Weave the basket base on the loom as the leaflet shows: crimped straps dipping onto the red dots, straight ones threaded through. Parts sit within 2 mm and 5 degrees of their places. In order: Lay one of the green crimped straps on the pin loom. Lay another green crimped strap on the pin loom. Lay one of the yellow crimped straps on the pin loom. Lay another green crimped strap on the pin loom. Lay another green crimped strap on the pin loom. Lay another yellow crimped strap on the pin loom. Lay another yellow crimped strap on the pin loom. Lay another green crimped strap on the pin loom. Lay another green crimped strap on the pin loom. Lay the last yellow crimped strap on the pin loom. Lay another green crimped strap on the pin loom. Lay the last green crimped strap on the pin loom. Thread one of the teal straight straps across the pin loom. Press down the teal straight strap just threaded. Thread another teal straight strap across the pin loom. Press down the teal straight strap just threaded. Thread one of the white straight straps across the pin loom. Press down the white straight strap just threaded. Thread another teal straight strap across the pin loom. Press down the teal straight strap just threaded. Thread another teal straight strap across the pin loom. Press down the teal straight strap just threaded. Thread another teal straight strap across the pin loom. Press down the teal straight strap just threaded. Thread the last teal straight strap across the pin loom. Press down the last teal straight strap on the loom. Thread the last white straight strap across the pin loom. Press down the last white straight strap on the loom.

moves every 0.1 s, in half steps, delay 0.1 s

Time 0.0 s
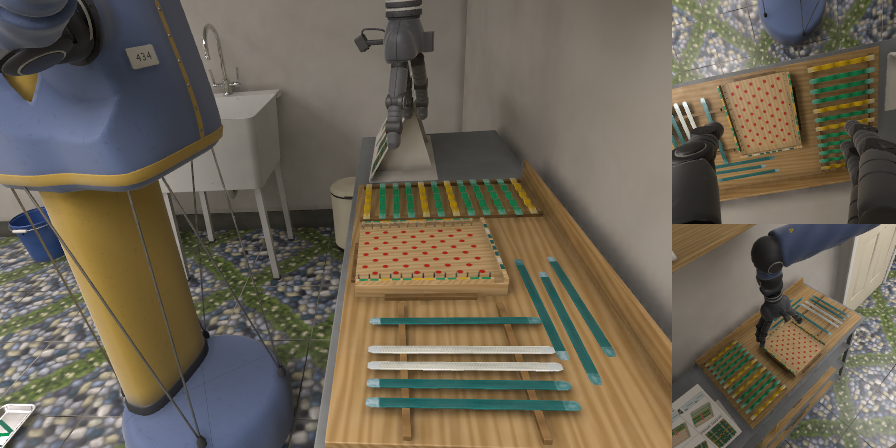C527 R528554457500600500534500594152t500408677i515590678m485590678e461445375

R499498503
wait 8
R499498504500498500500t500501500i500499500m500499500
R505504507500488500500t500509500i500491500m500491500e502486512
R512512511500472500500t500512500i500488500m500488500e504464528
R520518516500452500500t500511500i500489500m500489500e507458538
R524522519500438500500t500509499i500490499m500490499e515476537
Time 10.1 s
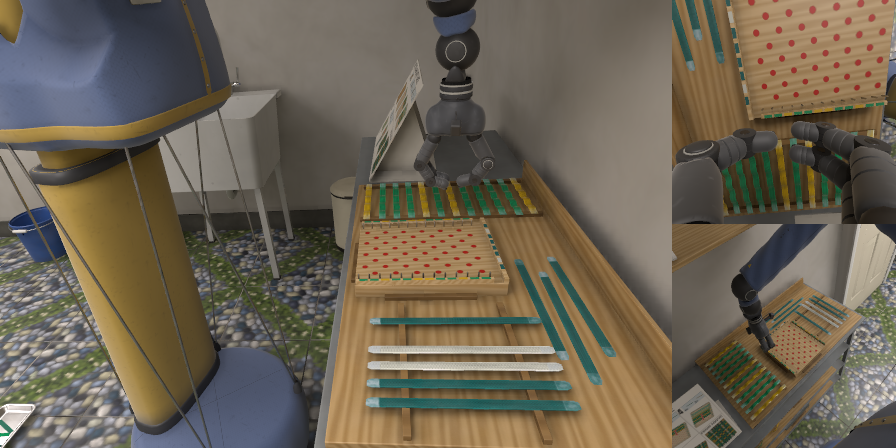C527 R553591465500600500404500527014t500481659i515517660m485517660e505443389

Re498568469
Re496570472
R498500505e495568474
R498500505500500500500e494568477
Re495548487
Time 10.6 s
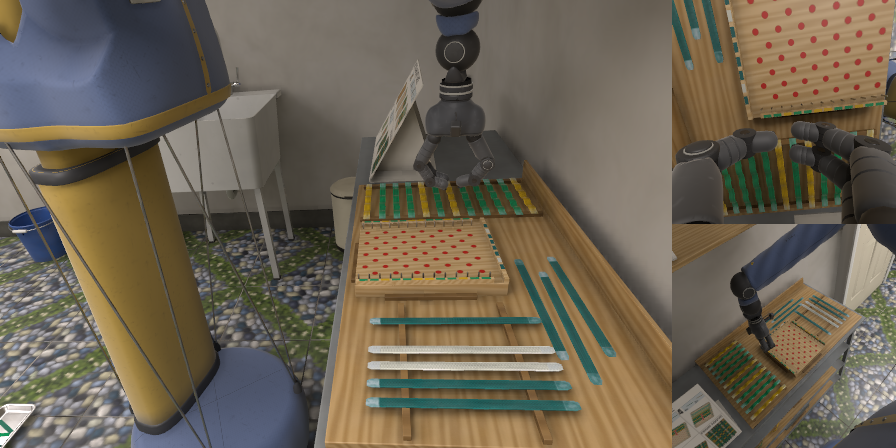C527 R553591465500600500404500527014t500481659i515517660m485517660e504460381

hold
hold
hold
hold
hold
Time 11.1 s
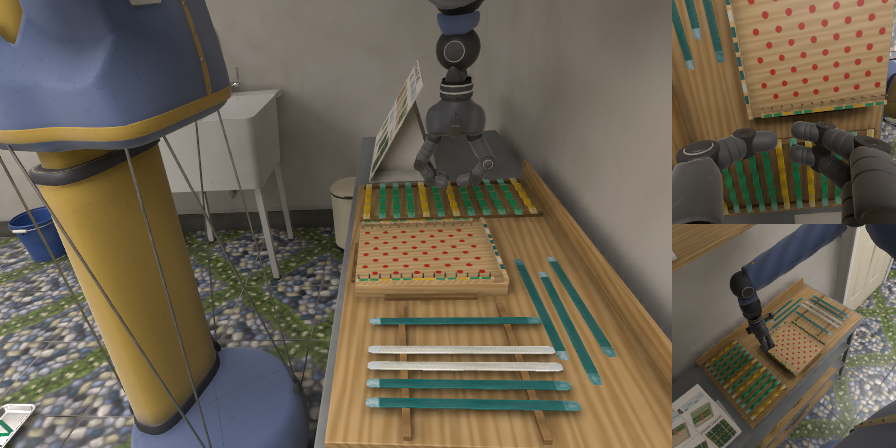C527 R553591465500600500404500527014t500481659i515517660m485517660e503465379

R513502514
R531506529
R556510551496494501500
R574512565492488501500
R584514577488484502500
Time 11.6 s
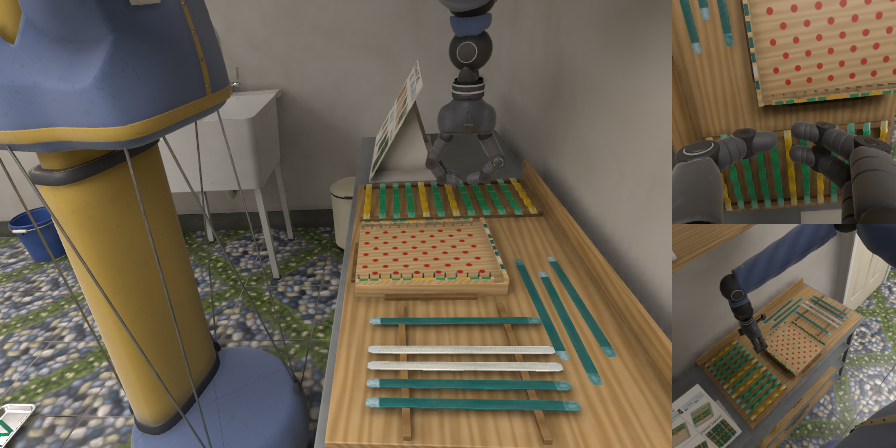C527 R561593472499600499403499524014t500481659i515517660m485517660e507467387

R587518580485482501500e547504653
R581522574487482498500e536490659
R570526562489486498500e525496646
R552522545495492498500e514512601
R531518529
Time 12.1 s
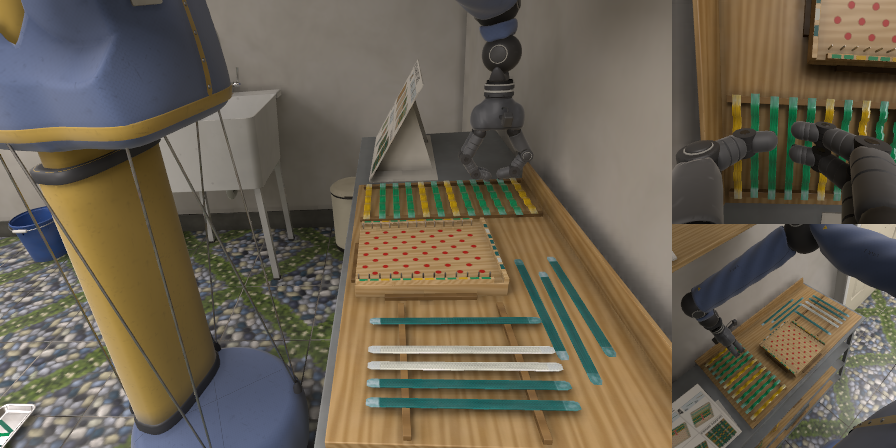C527 R582599490497599488401499511014t500481659i515517660m485517660e518467425

R517510511
R503506503
R501498502
hold
hold
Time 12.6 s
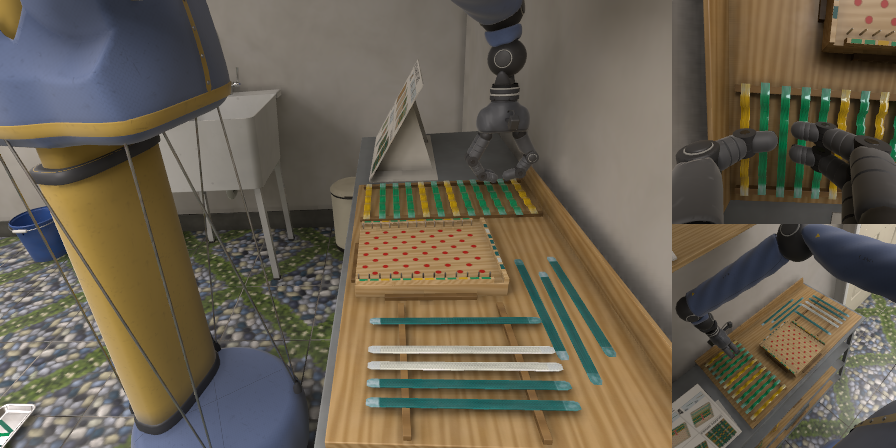C527 R585602493498599488401500510014t500481659i515517660m485517660e518469433

hold
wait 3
R497498499
hold
hold
hold
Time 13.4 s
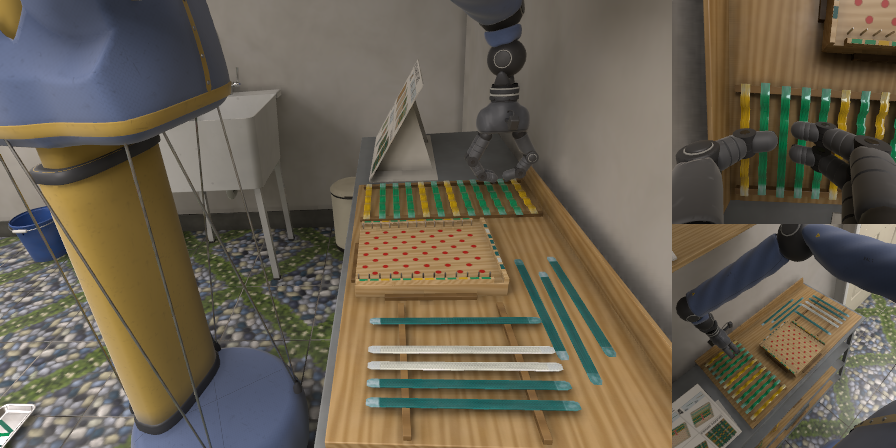C527 R585602492499599488401500510014t500481659i515517660m485517660e518469432

R499506503
R498518507
R498532511
R498540513
R498542511
R499538509
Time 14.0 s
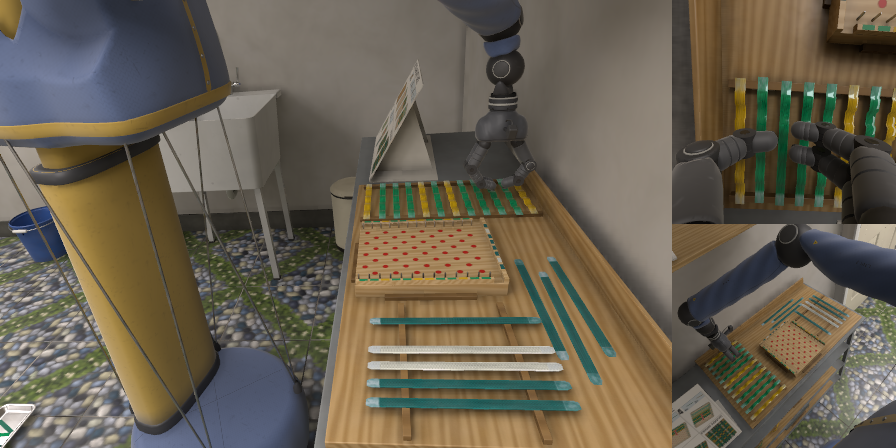C527 R585608494498599488401499510014t500481659i515517660m485517660e519474435

R499528504
R499516503
R496506501
hold
hold
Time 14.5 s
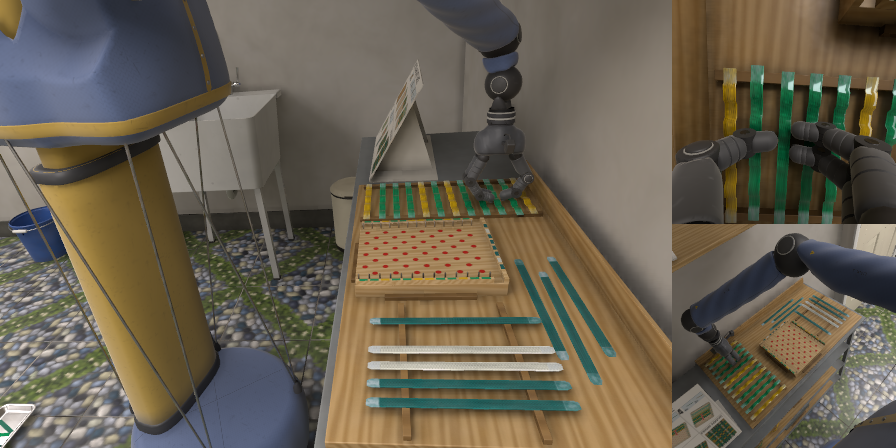C527 R585615495498599488401500510014t500481659i515517660m485517660e518479438

hold
Rt500505500i500496501m500496501
hold
Rt500505500i500495500m500495500
Rt500504500i500495500m500495500
Rt500500499i500498499m500498499
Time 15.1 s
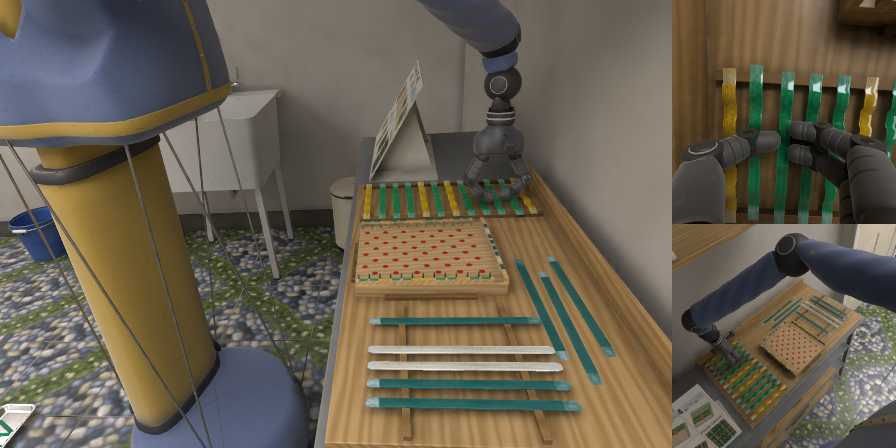C527 R585615495499599488401500510007t500485659i515515661m485515661e518479438

Rt500502498i500497498m500497498
Rt500504496i500496496m500496496
Ri500497497m500496497
R498488501t500506497i500496498m500495498
R498470501
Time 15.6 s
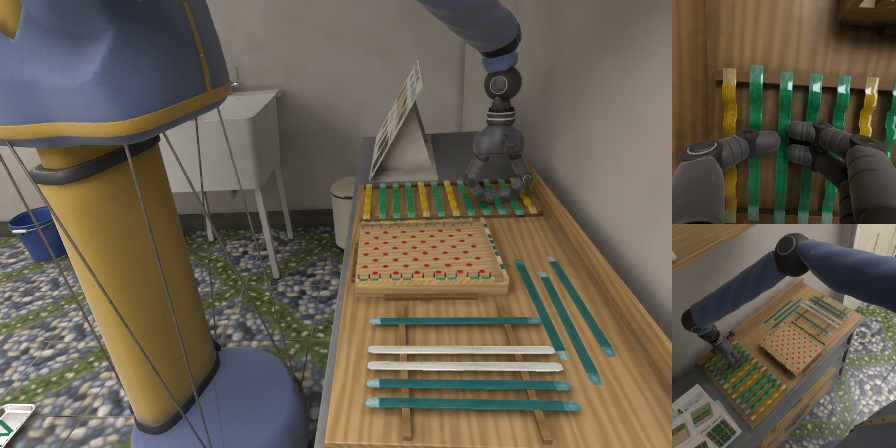C527 R585615495498599488401500510007t500484659i515514660m485514660e518479438

R495446493500510500500m500495498
R487430481500532500500
R480434467500558500500
R474454456500584500500e497502442
R470476451499600503500e489520438
